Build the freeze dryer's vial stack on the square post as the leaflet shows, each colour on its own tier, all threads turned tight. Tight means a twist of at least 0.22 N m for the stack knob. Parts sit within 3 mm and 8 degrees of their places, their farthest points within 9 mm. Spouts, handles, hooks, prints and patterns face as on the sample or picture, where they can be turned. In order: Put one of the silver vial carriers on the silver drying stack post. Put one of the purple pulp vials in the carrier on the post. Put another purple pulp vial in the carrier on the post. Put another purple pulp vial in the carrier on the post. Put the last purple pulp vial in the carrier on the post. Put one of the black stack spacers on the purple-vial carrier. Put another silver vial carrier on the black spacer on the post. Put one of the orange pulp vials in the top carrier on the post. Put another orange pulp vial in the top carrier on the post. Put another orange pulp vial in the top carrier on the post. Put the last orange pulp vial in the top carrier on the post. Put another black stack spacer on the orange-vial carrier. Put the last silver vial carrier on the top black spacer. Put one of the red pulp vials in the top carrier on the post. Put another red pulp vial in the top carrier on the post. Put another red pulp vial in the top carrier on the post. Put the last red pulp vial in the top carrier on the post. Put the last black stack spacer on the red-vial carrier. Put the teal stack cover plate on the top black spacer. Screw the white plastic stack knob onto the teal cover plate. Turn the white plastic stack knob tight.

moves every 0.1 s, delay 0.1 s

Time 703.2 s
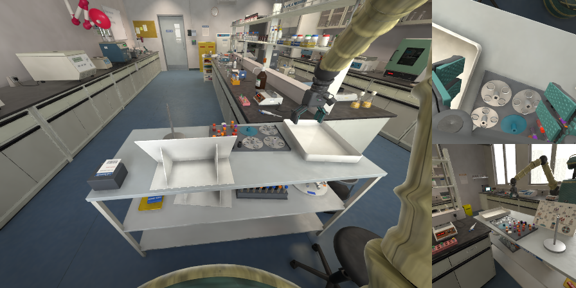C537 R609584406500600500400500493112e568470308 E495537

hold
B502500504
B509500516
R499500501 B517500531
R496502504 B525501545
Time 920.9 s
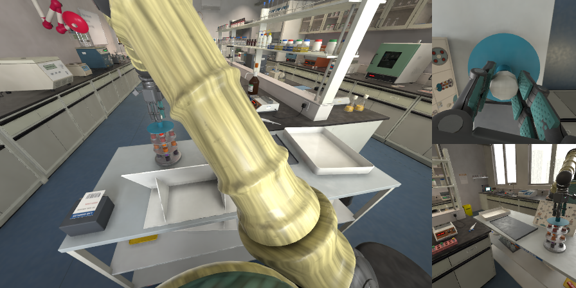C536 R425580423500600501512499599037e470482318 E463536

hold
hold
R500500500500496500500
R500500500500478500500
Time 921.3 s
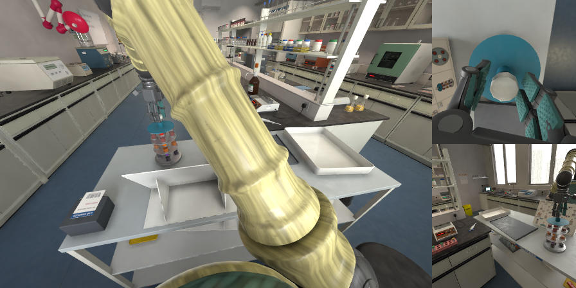C536 R425580422500600500511500599052e470482319 E463536

R500500500500459500500e526492516
R501499500500450500500
R501499500500448500500
R500500499500448500500
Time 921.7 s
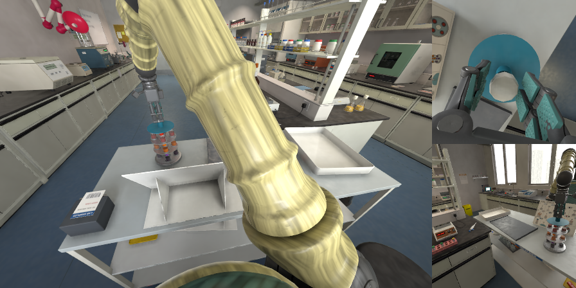C536 R425580422500600500460500592052e479480324 E463536

R499500499500449500500
R500500500500449501500
R500500500499448501500
R500499499499448500500e531504525
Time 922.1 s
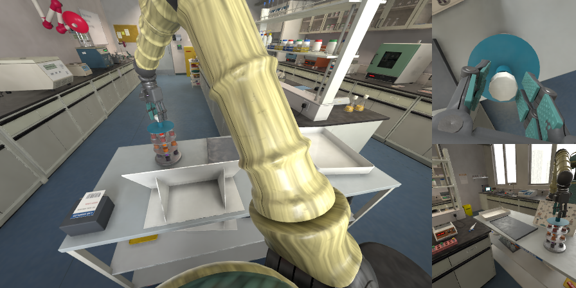C536 R425580423500600501407500537052e492478333 E463536

R500500499500448500500
R500500500500448500500
R500500500500448500500
R499500500500448501500
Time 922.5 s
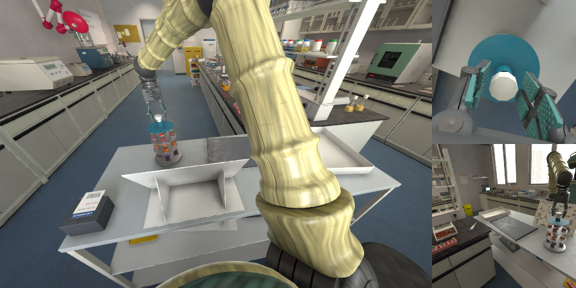C536 R425580422501600500408501460052e504480343 E463536

R500500500500449501500e527512524
R500499499500449500500
R500500499500448500500
R500500499500448500500
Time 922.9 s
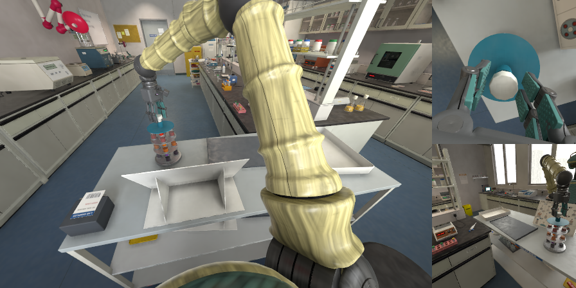C536 R424580422500600501463501407052e515485352 E463536

R500500500500449500500
R500500500500448500500e518519521
R499500500499449500500
R500500500499449500500
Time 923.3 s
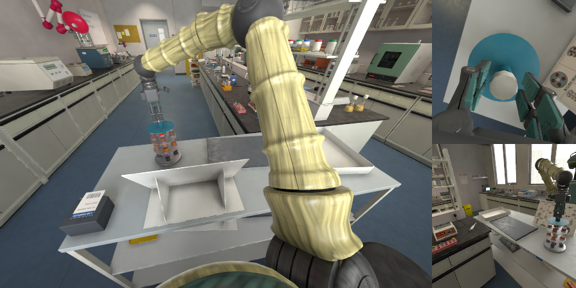C536 R424580423500600501540501408052e523492361 E463536

R500500499500448500500
R500500499500448500500
R500500499500448500500e512519516
R500500500500449501500
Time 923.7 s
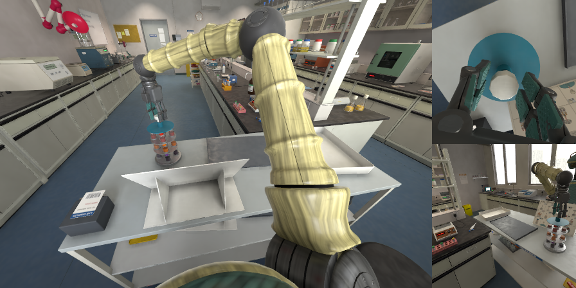C536 R424580422501600500593499464052e528499368 E463536

R500500500500451501500
R499499500500470500500
R499500499
R499500499500499500500
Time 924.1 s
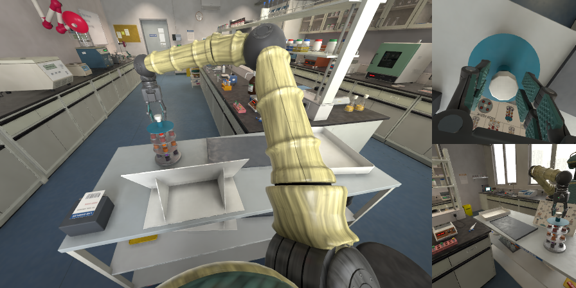C536 R424580423500600501596500527052e532506372 E463536

R500499499500500500474
hold
hold
hold
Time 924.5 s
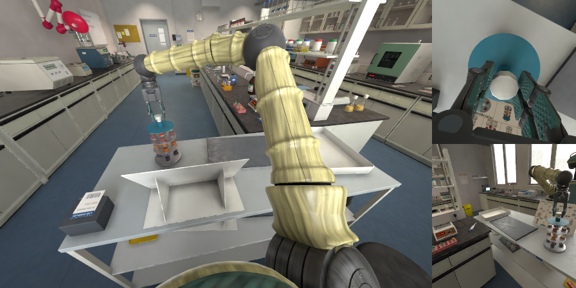C536 R424580422500600501596500528037e532506372 E463536

R499500500500504500500
R499500500500522500500
R499500500500541500500e495489492
R499500499500550500500
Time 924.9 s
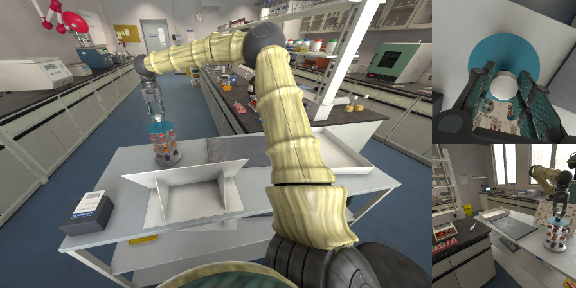C536 R424580423500600500599500515037e531504371 E463536

R499500499500552500500
R500500499500552500500
R500500499500552500500e489485486
R500500499500552500500
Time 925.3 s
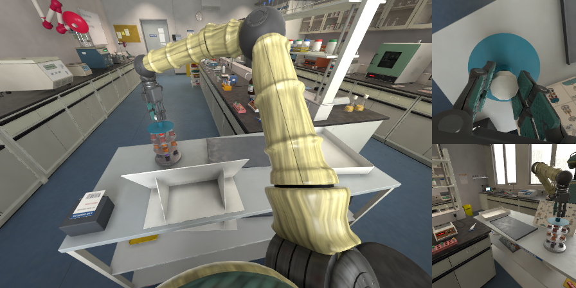C536 R424580423500600500581500442037e527497366 E463536

R500500499500552500500
R500500499500552499500
R500500499500552499500e482485482
R500501499500552499500
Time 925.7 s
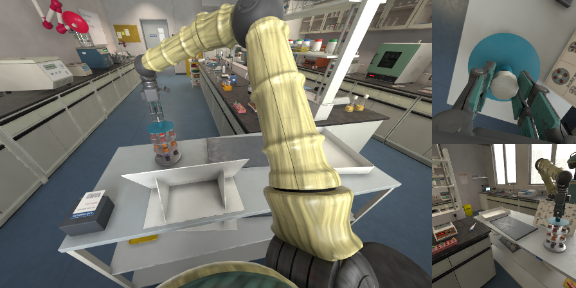C536 R424580423500600500516500401037e521490358 E463536

R500501499500552499500
R500501499500552499500
R500501498499552499500
R500501498499552499500e476490479
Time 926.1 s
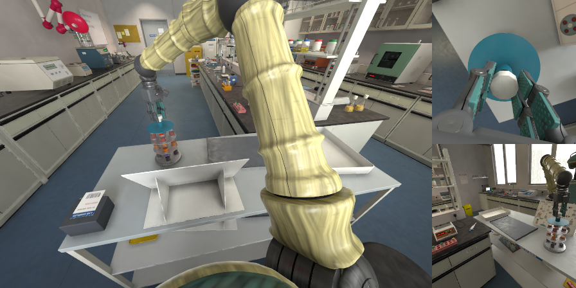C536 R425580423499600501442500419037e512484350 E463536

R500501498499552499500
R500501498499551499500
R499501498499552499500
R499501498499552500500
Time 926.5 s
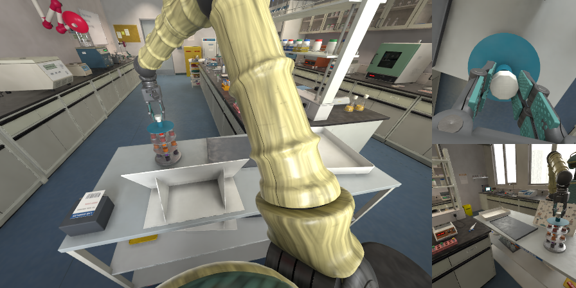C536 R425580423500600501401500484037e501479340 E463536

R499501498500552500500e472498479
R499501498500552499500
R499501498500552499500
R499501498500552499500
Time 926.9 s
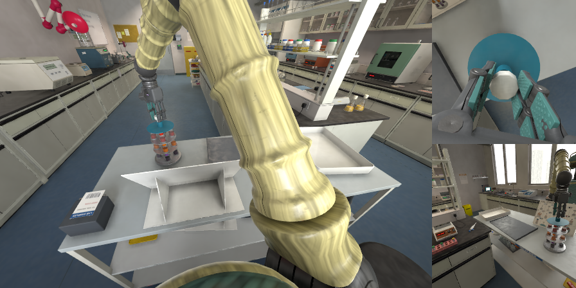C536 R425580423500600500419500559037e489478331 E463536

R499501499500552499500
R499501499500551499500
R499501499500548499500
R499501499500531499500e484505491
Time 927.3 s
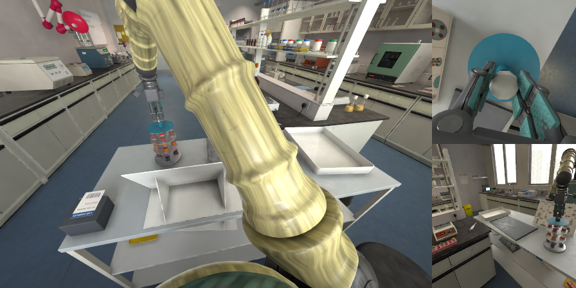C536 R425579423500600501483499599037e475480321 E463536

hold
hold
hold
R499500499500501500515
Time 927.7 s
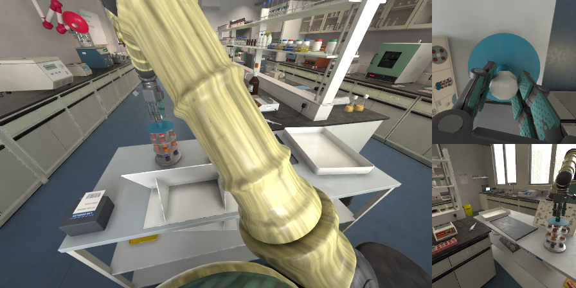C536 R425580423500600501510499600037e471482319 E463536

hold
hold
hold
R500497500
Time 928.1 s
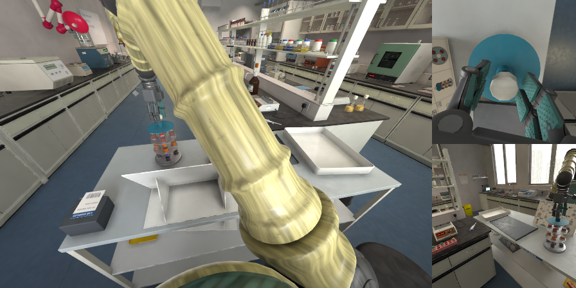C536 R425580422500600501510499599052e472482319 E463536

R500492500
R500481499
R501469498
R505463493500500500528
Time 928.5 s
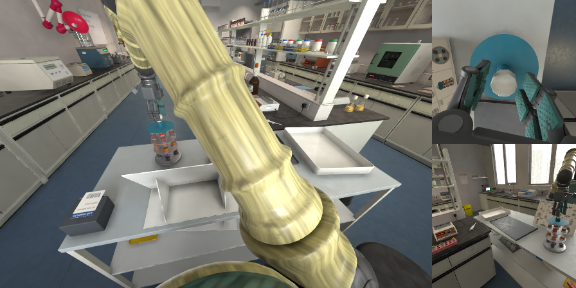C536 R425576422500600501511499599052e472481318 E463536

R511464485
R516470478
R520479472
R518487474
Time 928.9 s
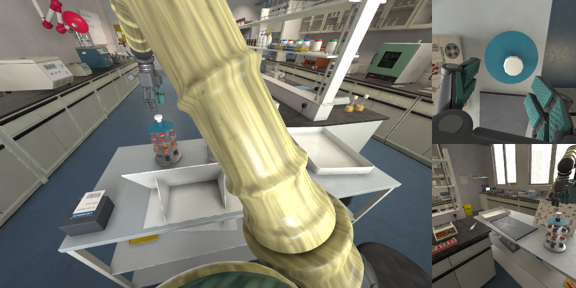C536 R429561417500600501511499599080e477474310 E463536

R513493482
R507498491
hold
R500500499
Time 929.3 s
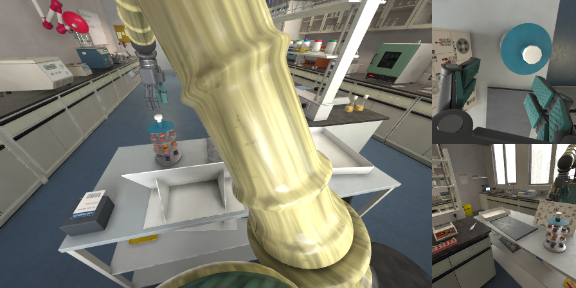C536 R435557408500600501511499599080e481468301 E463536

hold
hold
hold
hold
